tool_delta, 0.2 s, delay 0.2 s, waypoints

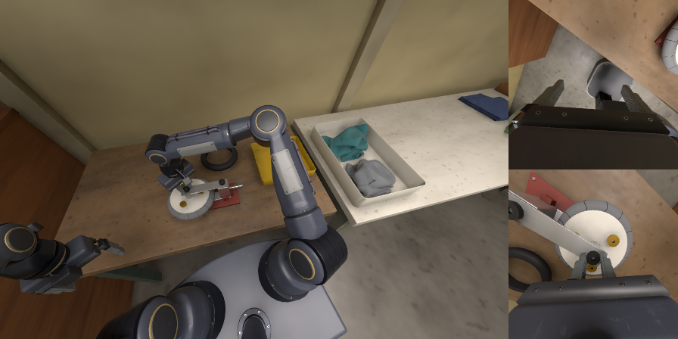R -268 582 336, 0 100 0, -61 0 -80, 24. L -418 517 57, 0 100 0, 73 0 68, 110. Base. Camera 1508, 0 80 59, 100 0 0

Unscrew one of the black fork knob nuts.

R500499501500501563512 L500500500 B500500500
